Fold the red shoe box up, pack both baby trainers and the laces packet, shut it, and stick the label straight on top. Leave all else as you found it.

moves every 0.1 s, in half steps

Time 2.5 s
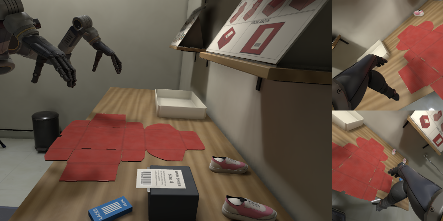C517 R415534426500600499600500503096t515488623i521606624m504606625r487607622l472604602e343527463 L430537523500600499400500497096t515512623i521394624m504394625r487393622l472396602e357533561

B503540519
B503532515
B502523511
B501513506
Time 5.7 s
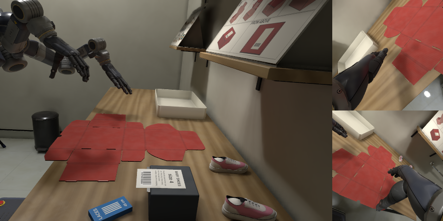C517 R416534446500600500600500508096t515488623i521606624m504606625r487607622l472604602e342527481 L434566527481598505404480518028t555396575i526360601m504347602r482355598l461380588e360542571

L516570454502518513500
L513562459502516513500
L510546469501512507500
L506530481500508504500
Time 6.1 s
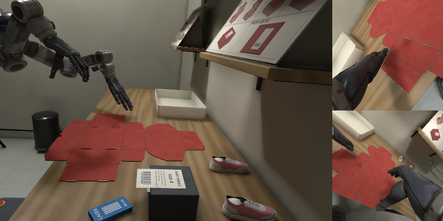C517 R416534446500600500600500508096t515488623i521606624m504606625r487607622l472604602e342527481 L437580519473596509409471529028t555396575i526360601m504347602r482355598l461380588e366545566

L503514490
hold
hold
hold
hold
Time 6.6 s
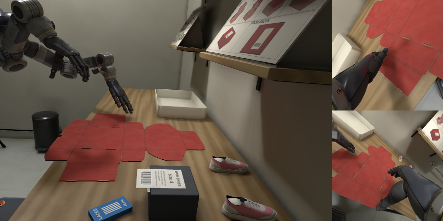C517 R416534446500600500600500508096t515488623i521606624m504606625r487607622l472604602e342527481 L438582518472596509409471530028t555396575i526360601m504347602r482355598l461380588e367546565

L497496496
hold
hold
L496498498
hold
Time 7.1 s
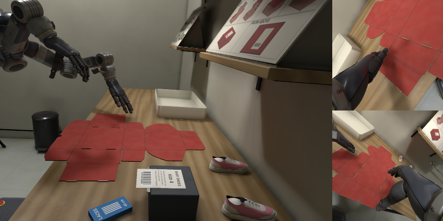C517 R416534446500600500600500508096t515488623i521606624m504606625r487607622l472604602e342527481 L437582518472596509409471530028t555396575i526360601m504347602r482355598l461380588e367546565

hold
R498498499
R502496496501502498500
R506490494503504495500e514504496
R512480491502506492500e521508495
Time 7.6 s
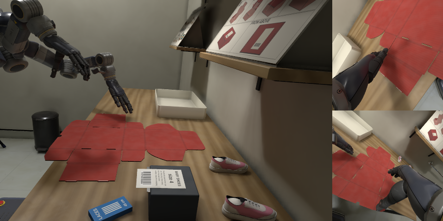C517 R417533446502600501600498506096t515488623i521606624m504606625r487607622l472604602e343527480 L437582518472596509409471530028t555396575i526360601m504347602r482355598l461380588e367546565

R518472487504508489500e529510493
R525466484506510485500e537512491
R529460480506512481500e544516486
R532450479507514479500e551518482
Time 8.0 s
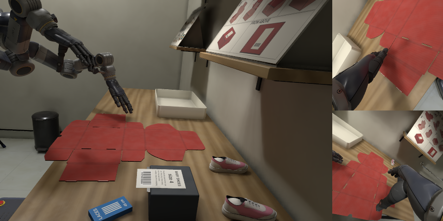C517 R424524443515599504599485497096t515488623i521606624m504606625r487607622l472604602e351530478 L437582518472596509409471530028t555396575i526360601m504347602r482355598l461380588e367546565

R533444477506514476500e556518476
R532442474506514473500e559522471
R532438474506514473500e564524467
R531436476504514472500e570526456
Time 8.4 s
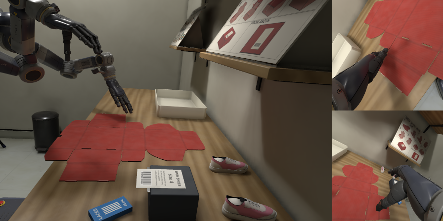C517 R433511438534594505593467486096t515488623i521606624m504606625r487607622l472604602e364534472 L437582518472596509409471530028t555396575i526360601m504347602r482355598l461380588e367546565

R529438477502512471500e570530447
R525442480501512473500e570530440
R522448485500510475500e567530432
R522456489496506477500e565530424
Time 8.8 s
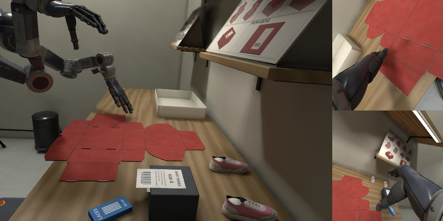C517 R439500435550586502584451479096t515488623i521606624m504606625r487607622l472604602e380540459 L437582518472596509409471530028t555396575i526360601m504347602r482355598l461380588e367546565

R523468492495504481500e561530415
R523484496493504484500e553532408
R525500500490502490500e544530403
R529516502489498496500e537526399
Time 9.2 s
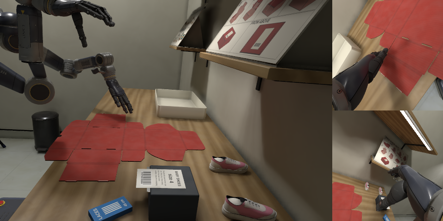C517 R446496434560580493578440481096t515488623i521606624m504606625r487607622l472604602e392546440 L437582518472596509409471530028t555396575i526360601m504347602r482355598l461380588e367546565

R535530503485494503500e530522396
R542542507478490506500e524516394
R548552508473484512500e518510393
R553566507470476518500e512502395
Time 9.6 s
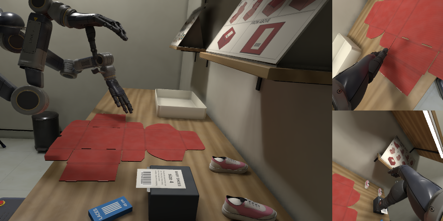C517 R456507436555582484583444499096t515488623i521606624m504606625r487607622l472604602e397550417 L437582518472596509409471530028t555396575i526360601m504347602r482355598l461380588e367546565

R556576501469472524500e507496396
R554584493471470527500e501490402
R546588482476470530500e495486406
R539592471482474533500e490484410 L498498499
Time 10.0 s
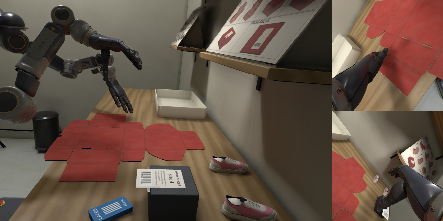C517 R467527433540589476590466527096t515488623i521606624m504606625r487607622l472604602e398548395 L437582518472596509409471530028t555396575i526360601m504347602r482355598l461380588e367546565

R529594459488476534500e485484416
R521592450493480533500e478486419
R511588442499486531500e475484425
R504584438504490530500e473484433
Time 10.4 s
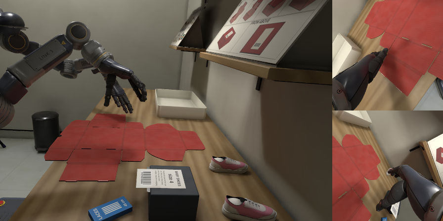C517 R470548421519595476591491540096t515488623i521606624m504606625r487607622l472604602e394544377 L437582518472596509409471530028t555396575i526360601m504347602r482355598l461380588e367546565

R496578436507494529500e470486438
R492572436511498526500e471488445
R488562439513500523500e470488451
R486554442512502520500e471488457
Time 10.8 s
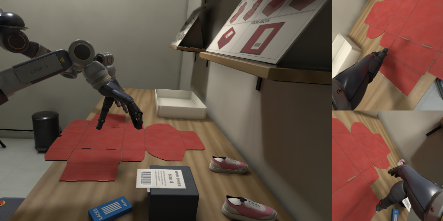C517 R468564408501599484591506541096t515488623i521606624m504606625r487607622l472604602e387542364 L437581518472596509409471530028t555396575i526360601m504347602r482355598l461380588e367546565

R484546446511504517500e474490465
R485538453511506513500e477492471
R487530461510506510500e481492476
R489524466509506509500e485494482
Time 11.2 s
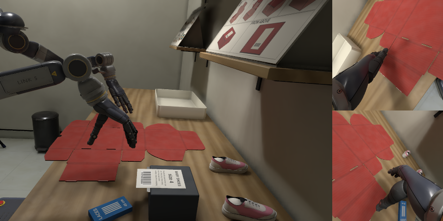C517 R465572398490599492592512538096t515488623i521606624m504606625r487607622l472604602e381540357 L437582518472596509409471530028t555396575i526360601m504347602r482355598l461380588e367546565

R490516476506504506500e489494487
R493508484504502505500e495496493
R495504493e499498497
hold
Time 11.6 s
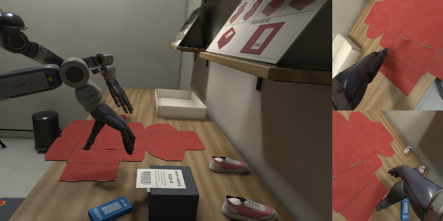C517 R464574395487599495592514537096t515488623i521606624m504606625r487607622l472604602e379539354 L437582518472596509409471530028t555396575i526360601m504347602r482355598l461380588e367546565

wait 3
R497496501
hold
hold
R497498501
hold
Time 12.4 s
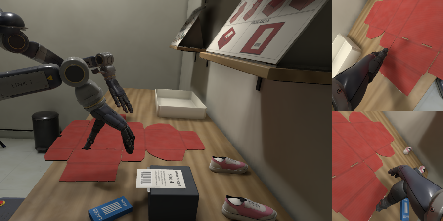C517 R464574395487599495592514537096t515488623i521606624m504606625r487607622l472604602e379539354 L437582518472596509409471530028t555396575i526360601m504347602r482355598l461380588e367546565

hold
R496512500 L498510499
R496526500 L496522498
R495542497 L495530497
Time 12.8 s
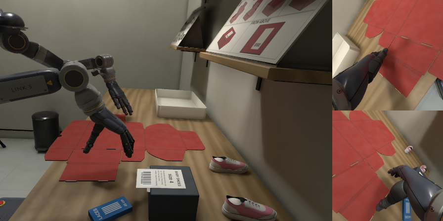C517 R463578395487599495592514537096t515488623i521606624m504606625r487607622l472604602e378540355 L437585517472596509409471530028t555396575i526360601m504347602r482355598l461380588e366547565

R495552497500502500500 L495534497e493510496
R495552497 L496530498
R495546497 L497520501
R495534497 L497514501
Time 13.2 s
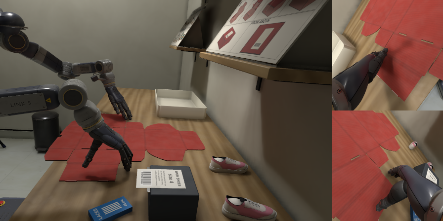C517 R462589395486599495592514536096t515488623i521606624m504606625r487607622l472604602e375546356 L437591517472596509409471530028t555396575i526359601m504346601r482355598l461380588e364549564

R496520498 L497508501m500501502
R497512501 L497506501i500497496m500501502
R497512501 Li500497495
R497512501499500502500
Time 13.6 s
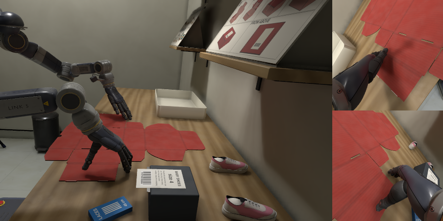C517 R463590395489599495593512536096t515488623i521606624m504606625r487607622l472604602e374548356 L437591517474596509409472530029t555396575i526359600m504346601r482355598l461379588e364550564

Li500500499
Li500501500m500502502
hold
Rm500502501 Li501497496m500502502
hold
R494508499 L494502499i501496495m500502502
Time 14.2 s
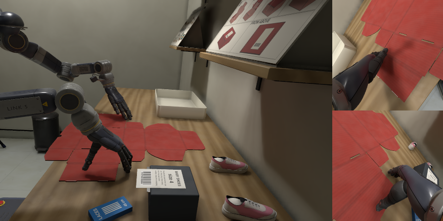C517 R463590395490599495593511536096t515488623i521606624m504605625r487607622l472604602e374548356 L437591517474596509409473530028t555396575i526360601m504346601r482355598l461379588e363550564

R488506498 L488500498i501496495m500502503
R478504499m500502501 L476496498503502504500i501496494
R465500497e483500489 L463494496i501496494
R452500496499502506500m501496502e473504483 L452494496501504503500i500497496m501504504
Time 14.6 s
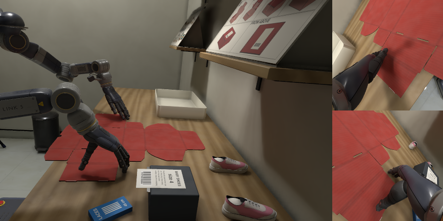C517 R459590394489599495593512536096t515488623i521606624m503612625r487607622l472604602e371549354 L432590516473596510409472530029t555396575i527358599m504346602r482355598l461379588e361551565

R443498496m501494502e465510485 L443496496i500498497
R436500497500502504500m500493501e458516486 L440498497499504502500m501501501
R437502495501504503500m500494501e454516488 L443498496499504502500m501501501
R438502496m500495501 L456500496501504503500i500497496
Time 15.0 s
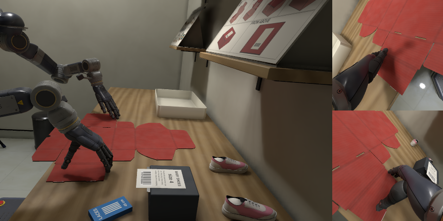C517 R447590393488599496593512534096t515488623i521606624m504608626r487607622l472604602e361552351 L420590516473596510410472533028t555396575i527358599m504348603r482355598l461379588e353555567

R445500497499502502500 L473500499m501501501
R458500497498502504500m500496500 L487500499m500499499
R471502498
R485502498m501497500 L497500501
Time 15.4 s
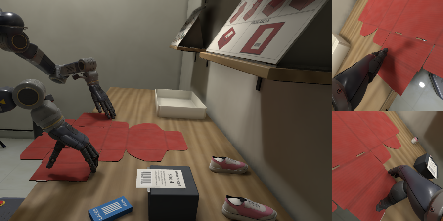C517 R437590392488599495594513532096t515488623i521606624m504606625r487607622l472604602e353555350 L417590515473596511411471534029t555396575i527358599m505347602r482355598l461379588e350555568

R494500499 L499498502i500498498
R500490496 L509494505498504499500i500497496
R501476494 L522492510499506497500i500498497
R496464498501496498500m500501500 L540492515497512496500i500498497l500501501
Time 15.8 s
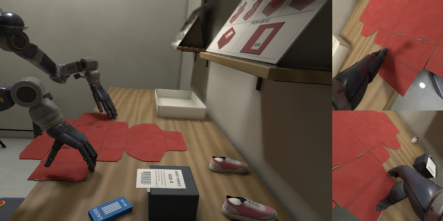C517 R437588392487599495594514532096t515488623i521606624m505604626r487607622l472604602e353554350 L418589516473596511411471536029t555396575i526357597m505347602r482355598l461379588e351554568

R488460509502490496500m499503499 L554492518496522495500l500498497e527478506
R473470524500480496500e496490491 L564496524495528493500i501498498e529476502
R463484539498472495500e488496493 L569502524493530492500e530482496
R458496548499468493500 L572504523491532491500i500498497e534484492
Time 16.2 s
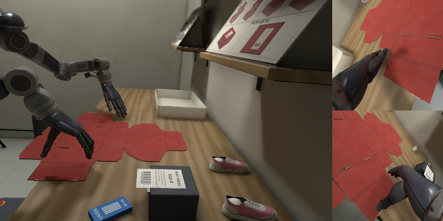C517 R432581396491599494589511545096t515488623i521606624m504606625r487607622l472604602e352552348 L433589521480597512419477554030t555396575i527356597m505347602r482355598l461379588e358550568

R456502551501468494500 L573504524492532489500e539484487
R454504550501466494500 L572504526494532490500i500500499l499498497e544482483
R454504550500466491500 L571504525494534490500i500501501e547480478
R454502550500466491500 L567504523494532490500e551478473
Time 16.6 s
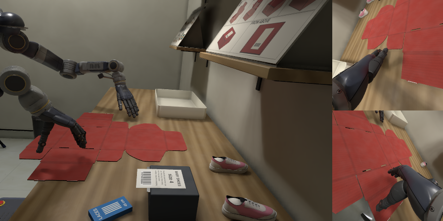C517 R423582407499600492575506566096t515488623i521606624m504606625r487607622l472604602e347556349 L450590527489599510434485574030t555396575i527356596m505347602r482355598l461380588e367546564

R454502550501466494500 L559504521493528492500
R454504550501466494500 L545502518495520493500
R454504550499466493500 L530500512498514495500
R454504550499466493500 L513500505
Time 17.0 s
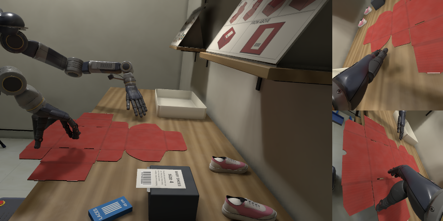C517 R414583419507600493555502584096t515488623i521606624m504606625r487607622l472604602e345558350 L461591530495600508447491584029t555396575i527356597m505347602r482355598l461380588e376542559

R455504548501466494500
R455504548501466494500
R454504550502466492500
R454504550500466491500
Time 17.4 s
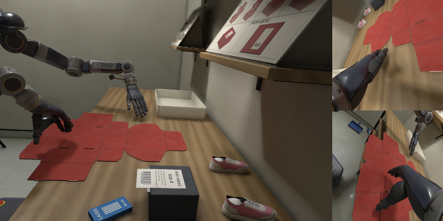C517 R404584430514599496531499595096t515488623i521606624m504606625r487607622l472604602e344559351 L461590530496600508447491584029t555396575i527356597m505347602r482355598l461380588e377541559

R458504548499466493500
R459504546501468494500
R461502542501472494500e520496502
R469502531500478496500e518496501
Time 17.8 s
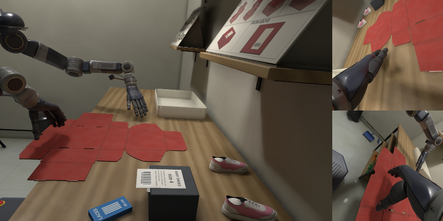C517 R396585440520598500508498600096t515488623i521606624m504606625r487607622l472604602e348559352 L461591530495600508447491584029t555396575i527356597m505347602r482355598l461380588e377541559

R480502519499484497500
R491500509
R496500503
hold
hold
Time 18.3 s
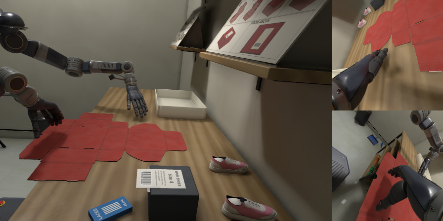C517 R393585443521598501500499600096t515488623i521606624m504606625r487607622l472604602e350559353 L461591530495600508447491584029t555396575i527356597m505347602r482355598l461380588e377541559

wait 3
R498500499
hold
hold
R499508497
R499520497
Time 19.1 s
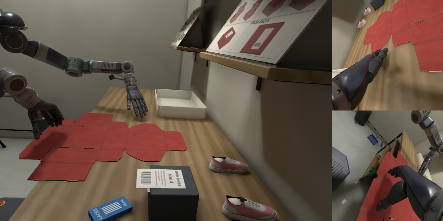C517 R393586442521598501501499600096t515488623i521606624m504606625r487607622l472604602e349559352 L461591530495600508447491584029t555396575i527356597m505347602r482355598l461380588e377541559

R501528498
R502532496501498498500
R499530497
R498526499
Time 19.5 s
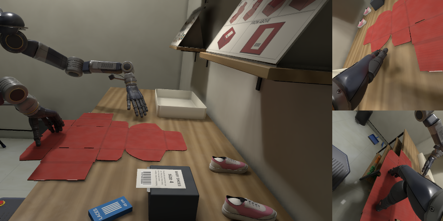C517 R394593442521598502500498600096t515488623i521606624m503606625r487607622l472604602e345560352 L461591530495600508447491584029t555396575i527356597m505347602r482355598l461380588e377541559

R498522499
R498520499 L498500499
R500516500m501500501 L501504494497502496500
R498510499 L508508486493504492500
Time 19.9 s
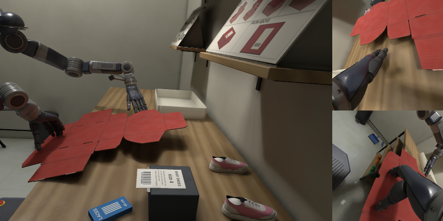C517 R394597442521598502500498600096t515488623i521606624m503607625r487607622l472604602e343561353 L462591529497600506448493585029t555396575i527356597m505347602r482355598l461380588e376542558

R498504499 L517514477489508487500
Rm501499500 L522522469487512482500
L527524455486514476500
L530524446486514476500
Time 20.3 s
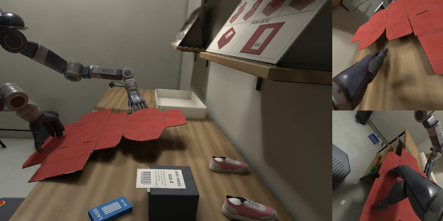C517 R394598442522598502500498600096t515488623i521606624m504607625r487607622l472604602e343561353 L468596521512599496456509589029t555396575i527356597m505347602r482355598l461380588e377547554

L528520440488514475500
L525518438494512478500
R498496499 L518512451497508485500
R498488499 L512506466498506487500e508502486
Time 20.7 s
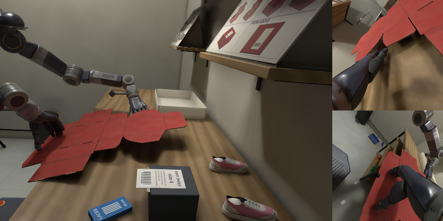C517 R394597442521598502500498600096t515488623i521606624m504607625r487607622l472604602e343561352 L474600509525596490465519592029t555396575i527356597m505347602r482355598l461380588e379551547

R497480501 L505502482
R499472502
R509464500
R522460501 Lm500499499
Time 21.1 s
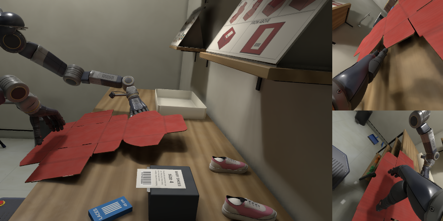C517 R396590442521598502500498600096t515488623i521606624m505606625r487607622l472604602e347560352 L475600507527596489466520592029t555396575i527356597m505347602r482355598l461380588e379551547

R544460499499500497500
R563464498500500491500
R575476493502498480500
R579490489501498473500
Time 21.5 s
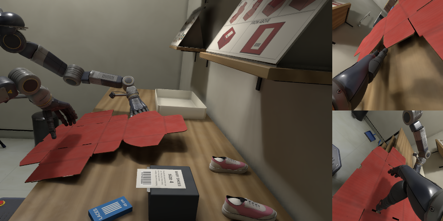C517 R408584442528596502499498600096t515488623i521606624m505606625r487607622l472604602e356558354 L475600508527596489466520592030t555396575i527356597m505346601r482355598l461380588e379551547

R579500484501498469500
R574508482502498467500
R559522484501498473500 Lm499501500
R540530490502498480500
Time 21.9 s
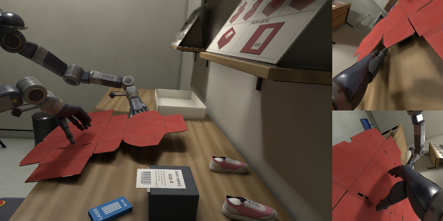C517 R426587438550587504496498600096t515488623i521606624m505606625r487607622l472604602e355559354 L475600508527596489466520592029t555396575i527356597m504347602r482355598l461380588e379551547

R522532494500500488500
R505532498500500496500 Lm500501501
R500530500 Lm500501502
R498528499 Lm500501502
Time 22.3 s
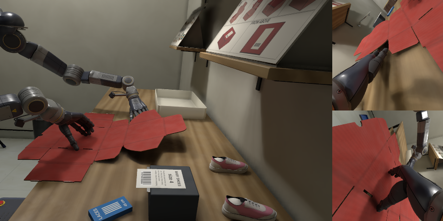C517 R428592438553584505496497600096t513487622i519606624m505606625r487607622l472604602e352562356 L475600508527596489466520592028t555396575i527357597m504349604r482355598l461380588e379551547

R498524499 Lm500499500
R501524498t504502501 Lm501498498
R503524499t506502501
Rt507502501
Rt508503502i505500501
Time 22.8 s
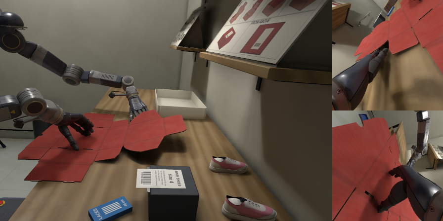C517 R428592438554584505496496600096t510486622i517606624m504606625r487607622l472604602e351563356 L475600508527596489466520592029t555396575i526357598m505347603r482355598l461380588e380551546

Rt509504502 Li501499499
Rt510504502i506500500 L501496498
Rt511505502 L501490498500504496500i501499499m500499499
Rt511505502i507500500 L504482497500508491500m499499499
